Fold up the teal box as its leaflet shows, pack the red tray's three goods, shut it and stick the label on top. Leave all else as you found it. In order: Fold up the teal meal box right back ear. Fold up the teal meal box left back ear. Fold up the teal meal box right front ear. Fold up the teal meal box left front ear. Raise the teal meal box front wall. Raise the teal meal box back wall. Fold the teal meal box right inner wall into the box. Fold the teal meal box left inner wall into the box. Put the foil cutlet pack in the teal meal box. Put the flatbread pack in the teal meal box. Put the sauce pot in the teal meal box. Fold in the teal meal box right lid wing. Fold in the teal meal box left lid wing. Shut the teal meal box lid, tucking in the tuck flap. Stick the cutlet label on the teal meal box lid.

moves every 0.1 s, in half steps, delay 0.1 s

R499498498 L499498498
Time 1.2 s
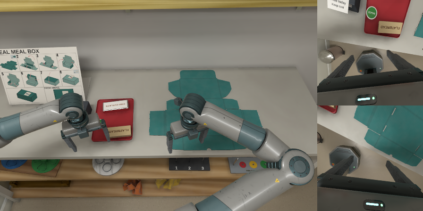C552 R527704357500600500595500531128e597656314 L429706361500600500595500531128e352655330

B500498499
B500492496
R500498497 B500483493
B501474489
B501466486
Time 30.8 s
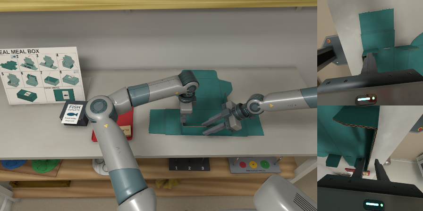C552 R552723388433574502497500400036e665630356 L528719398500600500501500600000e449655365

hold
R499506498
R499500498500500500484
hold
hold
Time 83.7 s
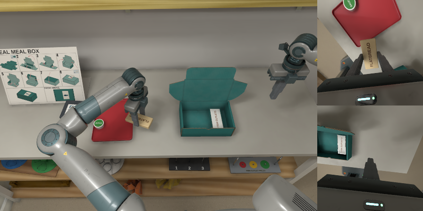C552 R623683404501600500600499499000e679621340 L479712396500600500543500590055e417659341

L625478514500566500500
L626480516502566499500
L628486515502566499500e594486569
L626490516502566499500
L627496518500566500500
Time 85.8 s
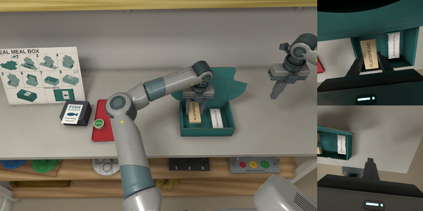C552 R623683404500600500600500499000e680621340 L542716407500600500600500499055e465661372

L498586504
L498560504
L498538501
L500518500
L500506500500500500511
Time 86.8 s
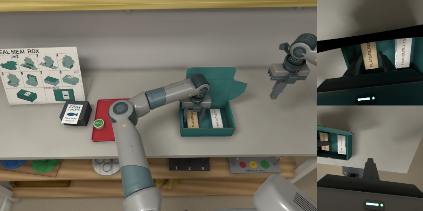C552 R623683404500600500600500499000e680621340 L542734409500600500600500499066e465671373

L498440491e503462500
L499402488
L495376486
L472370484502492499500
L444382483502484499500
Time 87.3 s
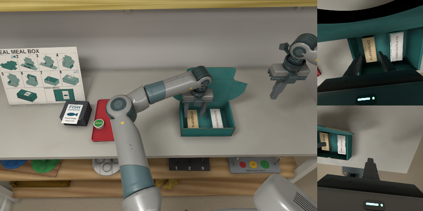C552 R623683404500600500600500499000e680621340 L542719407500600500600500499066e465663373

L407418484503472500500
L377458484503464500500
L358488486503458500500
L349502488504456502500
L347504489504456502500
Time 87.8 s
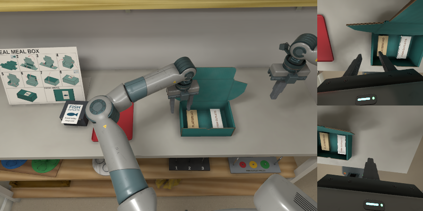C552 R623683404500600500600500499000e680621340 L521706405500600503598499520066e450656366

L350504489504456502500e393506431
L350506489504456502500
L350506492504454502500
L348508494504454505500
L350510495504454505500
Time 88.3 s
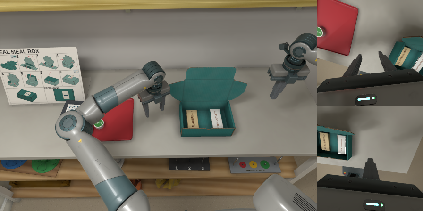C552 R623683404500600500600500499000e680621340 L491708403498600506587499549066e427658351

L350512495504454505500
L351514497504454505500
L351514497504454505500e442510431
L351516497504456505500
L352514495504456505500
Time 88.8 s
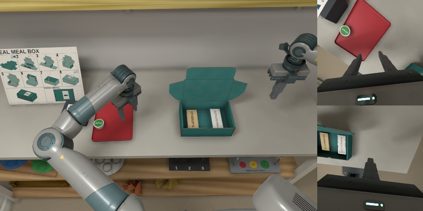C552 R623683404500600500600500499000e679621340 L461711403493600506567500574066e412661336

L352514495504454505500
L355522496502456506500
L362532498502458506500
L393546499502468506500
L426552499501480504500
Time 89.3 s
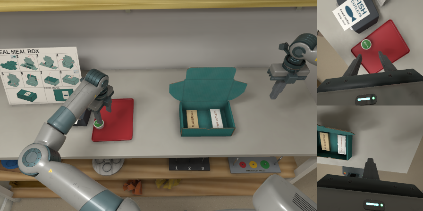C552 R623683404500600500600500499000e679621340 L432716403489599505541500591066e404664324

L463540498
L486522498501496502500
hold
hold
hold
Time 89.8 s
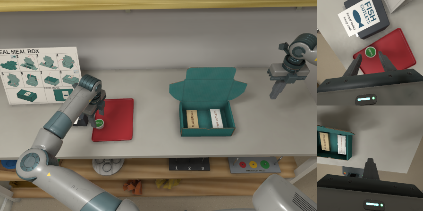C552 R623683404501600500600499499000e679621340 L425722403487599505535500594066e402667321

L502496499
hold
hold
L504496499
hold
L504496499
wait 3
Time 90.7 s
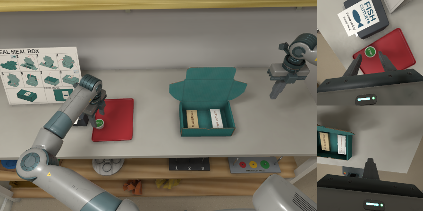C552 R623683404501600500600499499000e679621340 L425722403487599505535500594066e402666321

L500514497
L499532498
L497548500
L494552502e501512502
L496546501
L497536500
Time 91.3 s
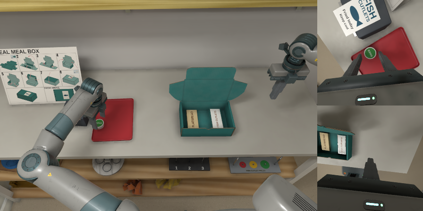C552 R623683404501600500600499499000e679621340 L425728403487599505535500594066e402669321

L499520498
hold
hold
hold
L502498499500500500497
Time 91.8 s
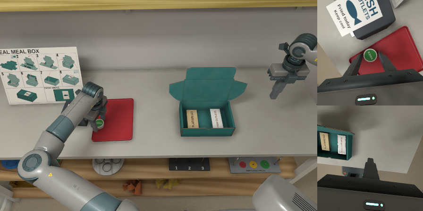C552 R623683404501600500600499499000e679621340 L424733403487599505535500594066e402669321

hold
L502498499500500500497
hold
L502496499500500500497
hold
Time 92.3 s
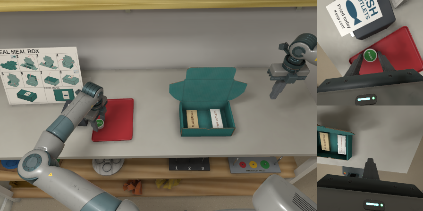C552 R623683404501600500600499499000e679621340 L424733404487599505535500594060e402670321

L502496499500500500497
hold
L502498496500500500497
hold
L502498496500500500497
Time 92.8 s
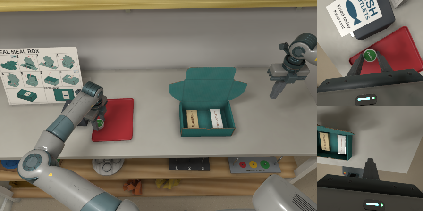C552 R623683404501600500600499499000e679621340 L424733404487599505535500594051e402669321

hold
L502482499500500500497
L502456499
L516424498
L540402497501500502497
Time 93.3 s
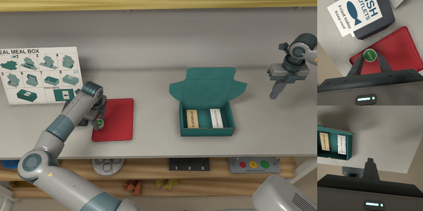C552 R623683404501600500600499499000e679621340 L424732403488599505535500594049e402669321

L576404494
L608424492
L634452490e537478557
L645470489e542476561
L649476491e550478568
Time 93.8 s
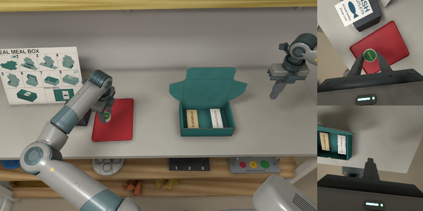C552 R623683404501600500600499499000e679621340 L439716403487599505535500594049e405664327

L650478488
L650478488
L650478488e570468577
L651480489e576456575
L651480489e579456573
